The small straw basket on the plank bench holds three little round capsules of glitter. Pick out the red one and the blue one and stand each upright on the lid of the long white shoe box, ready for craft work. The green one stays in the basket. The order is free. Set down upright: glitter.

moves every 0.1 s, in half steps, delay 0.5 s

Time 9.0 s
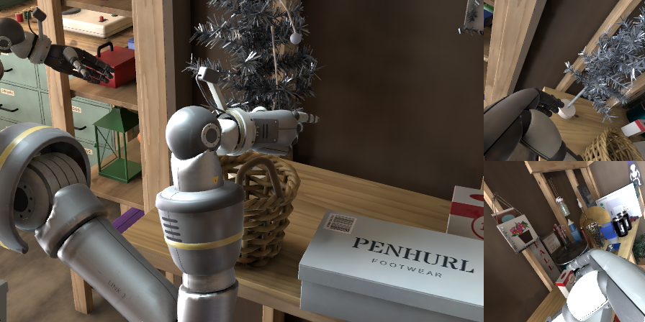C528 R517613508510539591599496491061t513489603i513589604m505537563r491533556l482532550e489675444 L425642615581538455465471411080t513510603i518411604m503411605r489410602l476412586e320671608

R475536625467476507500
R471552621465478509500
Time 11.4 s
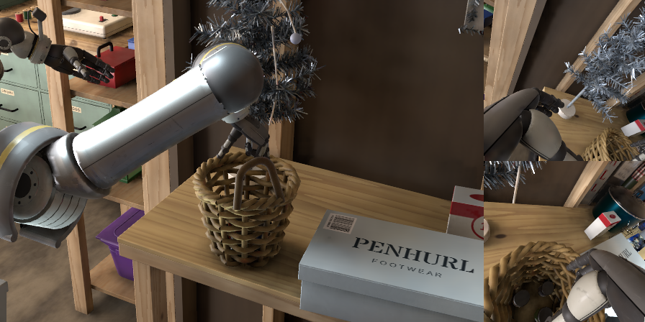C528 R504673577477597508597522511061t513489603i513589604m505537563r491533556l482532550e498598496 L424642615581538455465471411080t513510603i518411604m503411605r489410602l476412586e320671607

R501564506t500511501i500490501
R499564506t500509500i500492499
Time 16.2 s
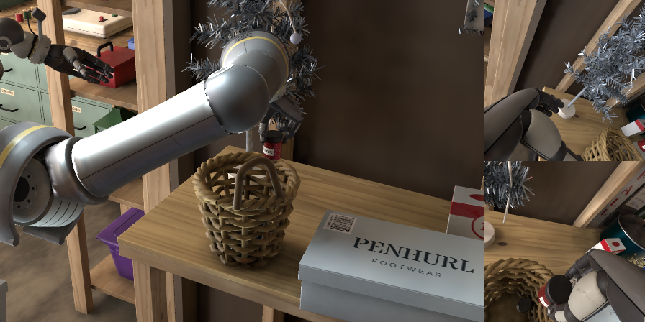C528 R525658571476597501588521542021t513516604i512561605m505537556r492535550l482534545e501603482 L424642615581538455465471411080t513510603i518411604m503411605r489410602l476412586e320671607

R562596451502474498500t500511498i501488497r500501498l500501498
R539602464502480498500t501512498m500500498
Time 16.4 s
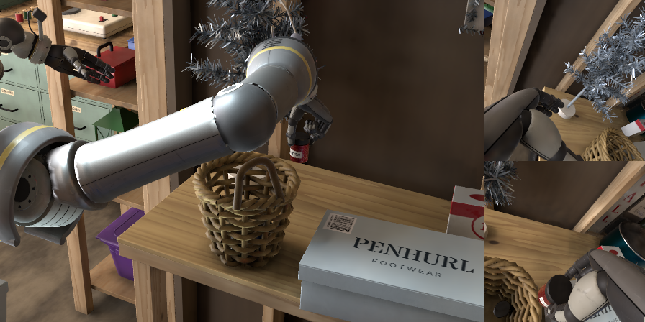C528 R541659564477597498582520554021t513516604i512561605m505537556r492535550l482534545e503608479 L424642615581538455465471411080t513510603i518411604m503411605r489410602l476412586e320671607

R523592479500488498500
R509568491
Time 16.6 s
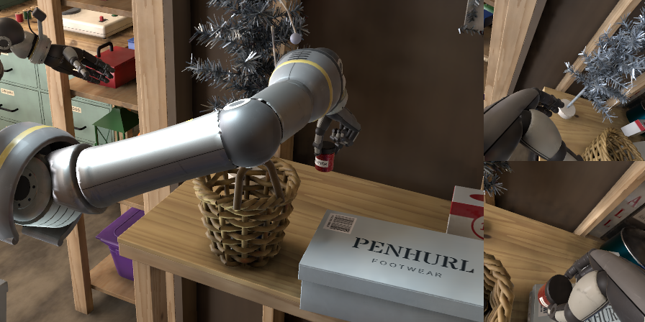C528 R549663560477597496577520560021t512516604i513561605m505537555r492535549l482534545e505613477 L424642615581538455465471411080t513510603i518411604m503411605r489410602l476412586e320671607

R502542498500498500500t501508499i501492499
R498520500t500504499i500496499m500500501
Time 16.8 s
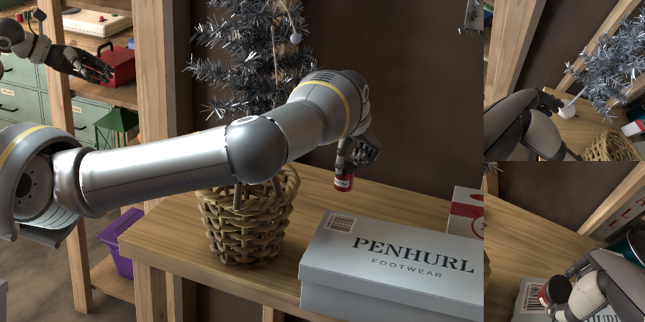C528 R556673555478597495571520568021t512516604i513561605m505538554r492536548l482534544e506619475 L425642615581538455465471411080t513510603i518411604m503411605r489410602l476412586e320671607

Rm500500502r500499501l500499501
Rr500499502l500499502
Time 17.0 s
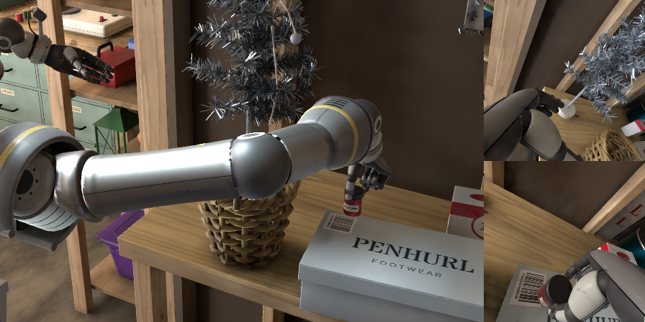C528 R559684552479598493568519571020t512516604i513560605m505537553r492536548l482535543e507623476 L425642615581538455465471411080t513510603i518411604m503411605r489410602l476412586e320671607

Rm500500502
Rt501504500i501496500
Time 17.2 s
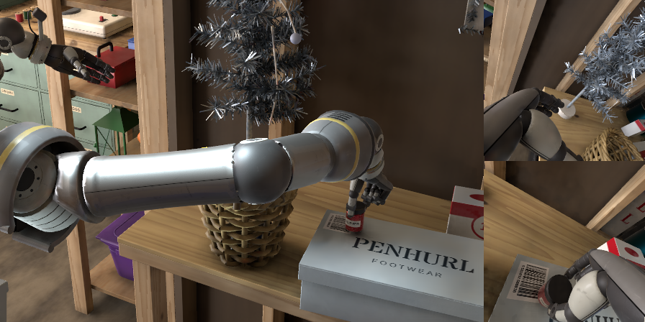C528 R559689551479598493567519572020t512516604i513561605m505537553r492536547l482535543e508625476 L425642615581538455465471411080t513510603i518411604m503411605r489410602l476412586e320671608

Rt500502500i500499500m500500499r500500499l500500499
Rt500499500i500501500m500500499
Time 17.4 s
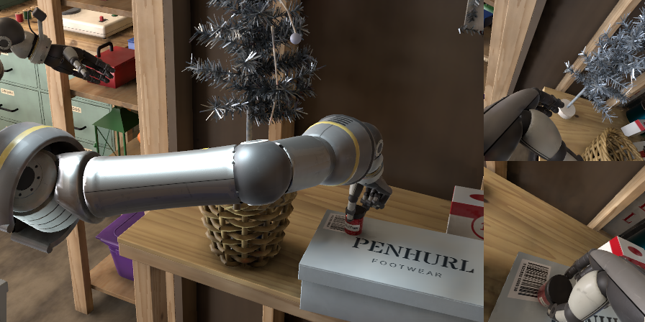C528 R559689551479598493567519572021t512516604i512561605m505537554r492536548l482535543e508625476 L424642615581538455465471411080t513510603i518411604m503411605r489410602l476412586e320671607

hold
Rt500499500i500501500
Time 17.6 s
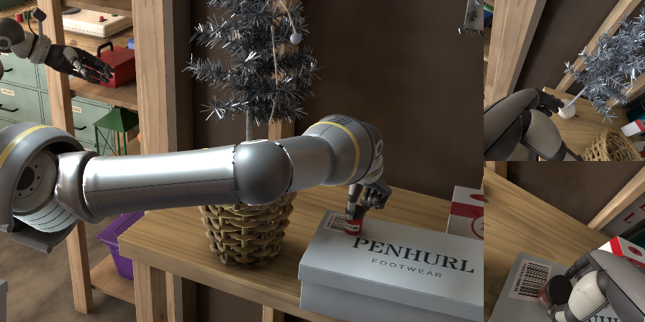C528 R559689552479598493567519572021t512515604i512561605m505537555r492535549l482534544e508625476 L424642615581538455465471411080t513510603i518411604m503411605r489410602l476412586e320671607

Rt500499500i500501500
Rt500497500i500503500
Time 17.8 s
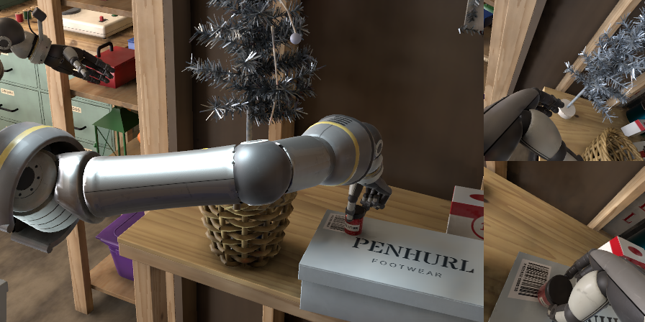C528 R559689552479598493567519572022t512515604i512561605m505537555r492535549l481534544e508625476 L424642615581538455465471411080t513510603i518411604m503411605r489410602l476412586e320671607

Rt500494500i500507500m500499502r500500502l500500501
Rm500499505r500499504
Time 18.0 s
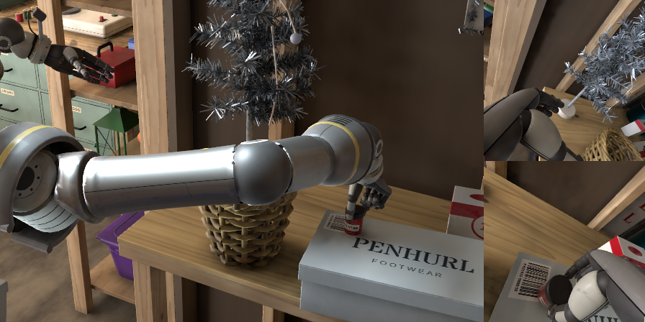C528 R559689552479598493567519572023t512514604i512562605m505537554r492535548l481534544e508625476 L424642615581538455465471411080t513510603i518411604m503411605r489410602l476412586e320671607

Ri500505500m500500505r500499503l501499504
Rt501499500m500500505
